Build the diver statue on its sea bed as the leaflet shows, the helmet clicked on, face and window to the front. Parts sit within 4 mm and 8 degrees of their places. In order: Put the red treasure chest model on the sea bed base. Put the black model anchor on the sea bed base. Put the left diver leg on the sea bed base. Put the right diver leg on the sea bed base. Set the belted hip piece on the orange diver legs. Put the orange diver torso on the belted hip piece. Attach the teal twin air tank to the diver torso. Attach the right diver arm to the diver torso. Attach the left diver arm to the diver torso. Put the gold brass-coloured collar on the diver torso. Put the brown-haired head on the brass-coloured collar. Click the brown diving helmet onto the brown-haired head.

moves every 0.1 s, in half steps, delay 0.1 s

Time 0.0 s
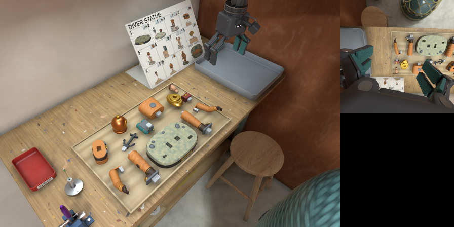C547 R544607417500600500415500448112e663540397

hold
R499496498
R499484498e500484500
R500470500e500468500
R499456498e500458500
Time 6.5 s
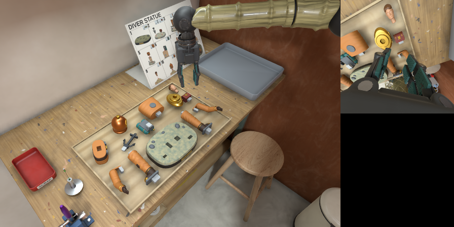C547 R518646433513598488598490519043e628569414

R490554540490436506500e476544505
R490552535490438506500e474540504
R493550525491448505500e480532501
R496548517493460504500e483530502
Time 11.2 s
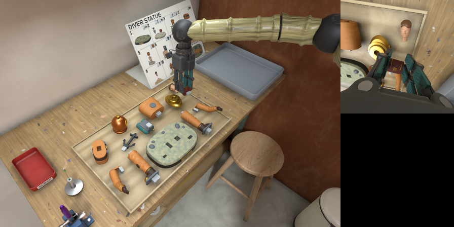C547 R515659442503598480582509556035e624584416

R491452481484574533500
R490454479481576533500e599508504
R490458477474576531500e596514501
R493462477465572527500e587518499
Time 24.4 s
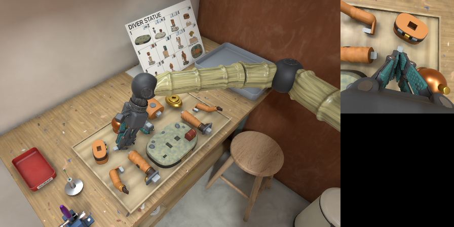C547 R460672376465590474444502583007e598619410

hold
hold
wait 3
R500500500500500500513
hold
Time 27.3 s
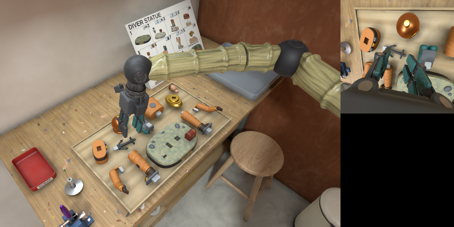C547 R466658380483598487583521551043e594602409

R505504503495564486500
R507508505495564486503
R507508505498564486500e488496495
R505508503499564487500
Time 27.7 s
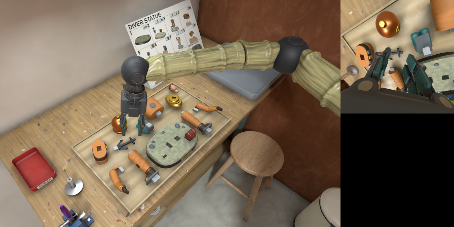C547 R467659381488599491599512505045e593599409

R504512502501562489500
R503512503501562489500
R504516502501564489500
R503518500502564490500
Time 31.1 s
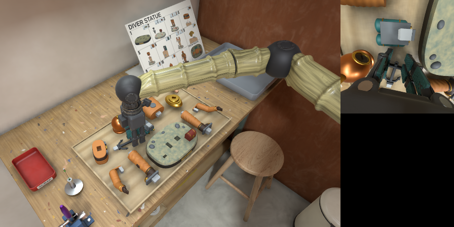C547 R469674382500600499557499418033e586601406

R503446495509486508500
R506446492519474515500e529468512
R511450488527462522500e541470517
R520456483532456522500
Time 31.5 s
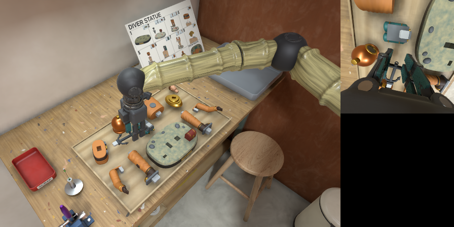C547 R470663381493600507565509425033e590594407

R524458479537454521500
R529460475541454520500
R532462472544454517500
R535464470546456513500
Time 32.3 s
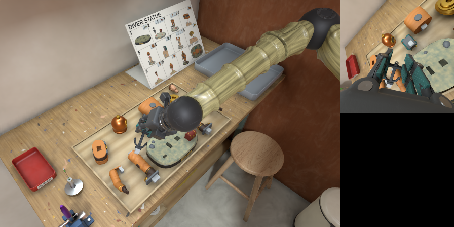C547 R482647371454577544585553496033e606577411

R538478470558470505500e495474491
R536482471561474503500
R535486473561478500500
R530492474562482499500
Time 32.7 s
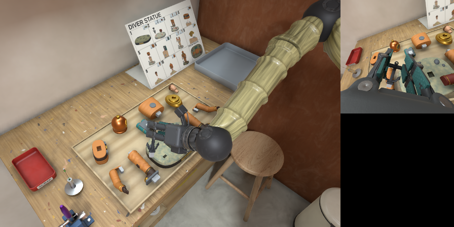C547 R491642364437549560577547543033e606570410

R527496476562486499500
R522502483562490499500
R518510487561492497500
R511522491550496499500
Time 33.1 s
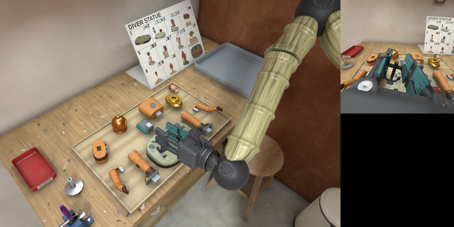C547 R498641359429519568570520568033e595564404

R506530495534500500500e433510468
R502530499517502498500
R500522500
R502512499
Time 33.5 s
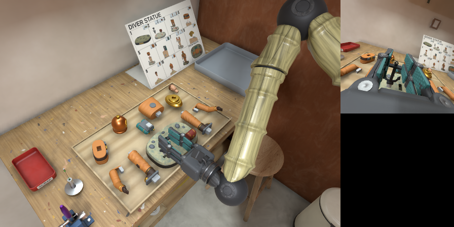C547 R499646358427501569569500573033e582565398

R500504500500500500500
hold
hold
hold
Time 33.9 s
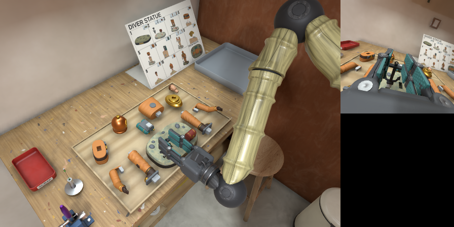C547 R499647358428501569569499572033e581566398

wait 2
R500502497501500502500
R500504497
R499506498500500503500
R500508500
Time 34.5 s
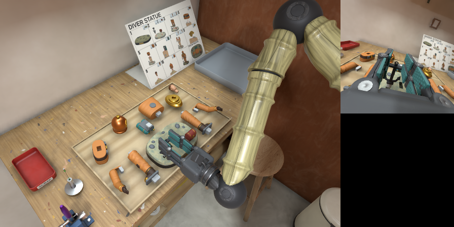C547 R499648358428500569569499572033e581567397

R500510500
R500510500
R500510500
R500510500
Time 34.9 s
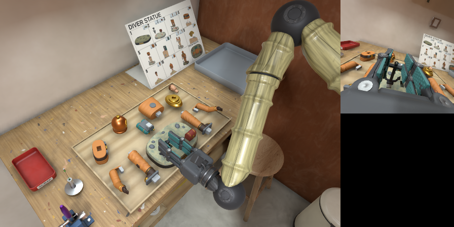C547 R499650358428500569569500572033e580569398

R500510500
R499510498
R499510498
R500510500
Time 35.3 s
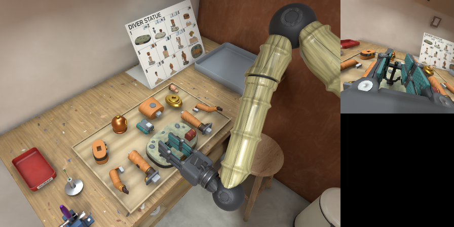C547 R499652358428500569569500572033e579571398

R500508500
hold
hold
R500500500
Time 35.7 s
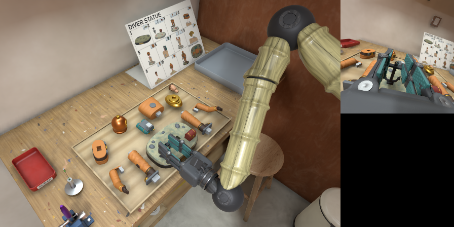C547 R499653358428499569569500572033e578572398

hold
hold
hold
R500500500500500500513
hold
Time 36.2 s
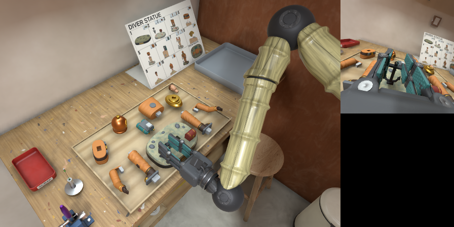C547 R499653358428500569569500572033e579572398

hold
hold
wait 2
R506502492
R514502483
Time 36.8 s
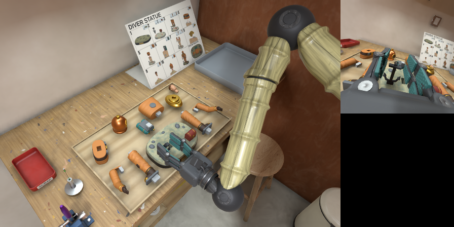C547 R499653358428500569569500572046e579572398

R518496471496500495500
R517488464491498489500
R505476469479494479500
R491468481468492469503e570436519
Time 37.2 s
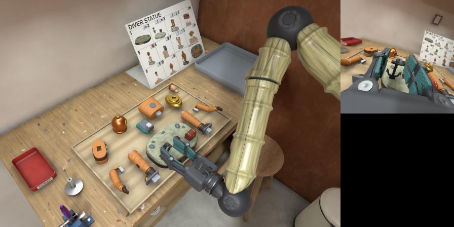C547 R503653352427505569569500573046e579572398

R491464508460492460503e609418527
R496466532456490456500e642418533
R506470561453492456500e664424533
R516478582453492456500
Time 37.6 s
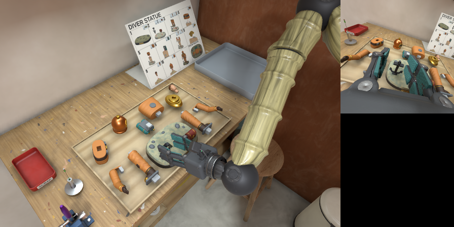C547 R501647352429536561565501576049e599557403

R520484596455494460500
R524488601457496463500
R526494602460496466500
R526500600461496470500e584514514
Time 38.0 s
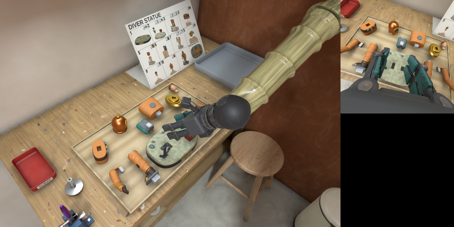C547 R506643373446576537563507577049e630546406

R528508603459496472500e573560529
R534518603458496470500e549570529
R537526600457496466500e521554521
R536534590454494463500e490544516
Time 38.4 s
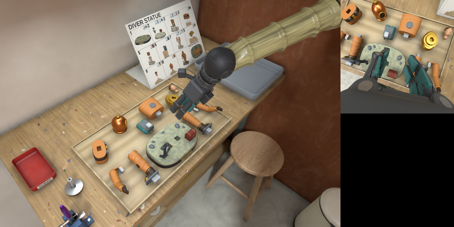C547 R512645395465593510564516576049e645555410

R534544576456494462500
R529552552464494468500
R521552527473496475500
R511540506487498485500
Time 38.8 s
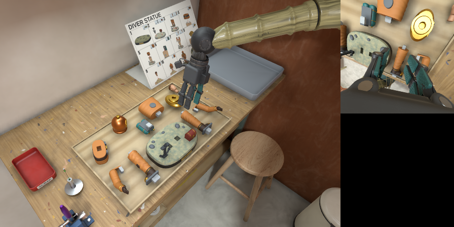C547 R519653411489597478565524572049e641565414

R502526496496498493500
R500512494
hold
hold
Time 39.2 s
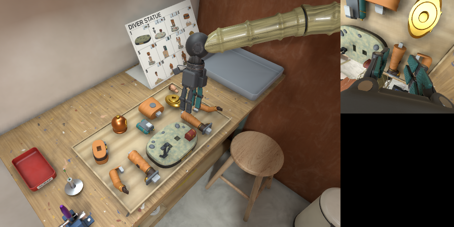C547 R521660412496596471566524571049e637569415

hold
hold
hold
hold
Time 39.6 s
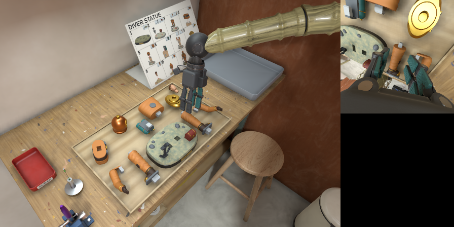C547 R521660412496596472566523571049e637569415

R499506498
R497514497
R496526493499500498500
R496536490
R498540489
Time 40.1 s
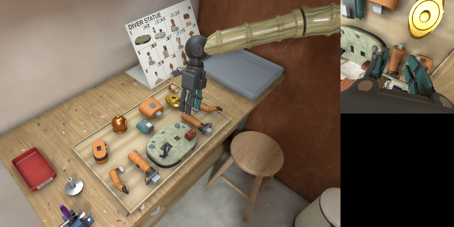C547 R520663411497596471566523571049e636570415

R498536489
R498524491
R499514493
R500506497
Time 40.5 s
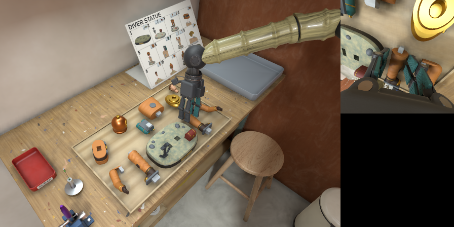C547 R520670409497596471566523571049e634573416

hold
hold
R499498498500500500460
R499498498500500500460
R499498498500500500460
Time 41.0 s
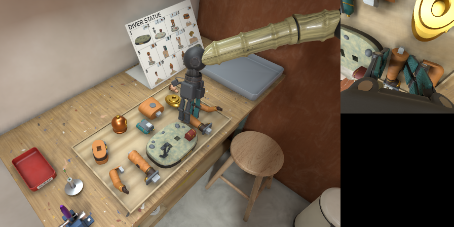C547 R520671409497596471566524571049e634573416

hold
R500500500
R500500500500500500462
hold
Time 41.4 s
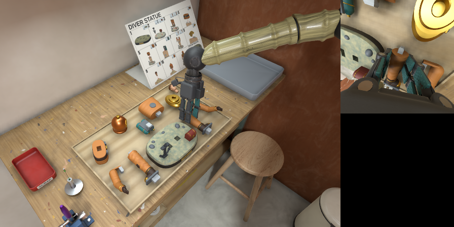C547 R520671409497596471566524571037e633573416

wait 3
R500490500
R502478499
R500458497504504499500
R502442496509510492500
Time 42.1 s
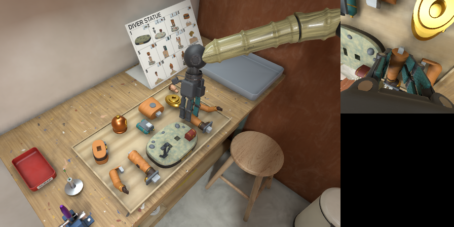C547 R520668409497596471566523571037e634572415

R502436493521518484500
R501440489531526478500
R500444482539532474500
R496448477543536473500
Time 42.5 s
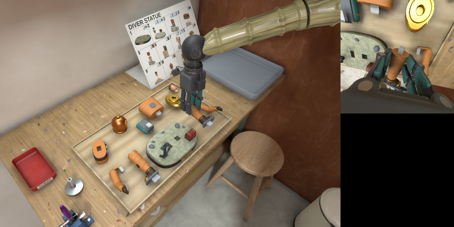C547 R521656408505599489579503562037e632559411

R491450471546536476500
R487452466548536479500
R483456462549534484500
R482460458550534488500e403428422
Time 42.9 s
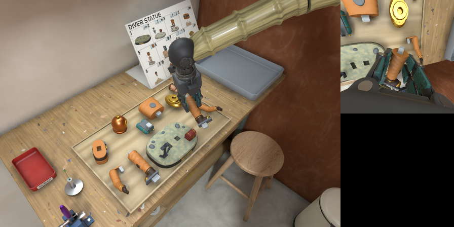C547 R519646401521596519590473534037e616539400

R479464455553532491500e399438418
R478470456553532494500e394444409
R475474456554530495500e391452402
R476478454556528497500
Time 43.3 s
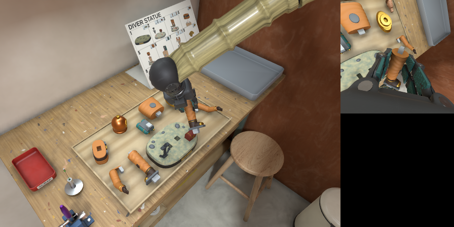C547 R514639393534581547592462499037e595525382

R475482456558524503500
R477488459559522504500
R480494462558520505500
R480498467558516508500
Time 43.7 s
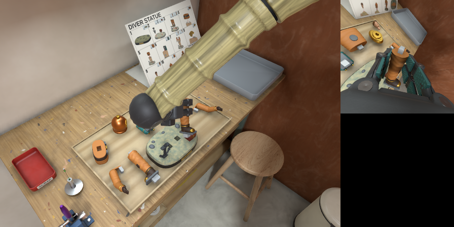C547 R510636384544557570590471467037e572519360

R482506473556512510500
R486512478553510509500
R491524484542506509500
R495530491528504505500
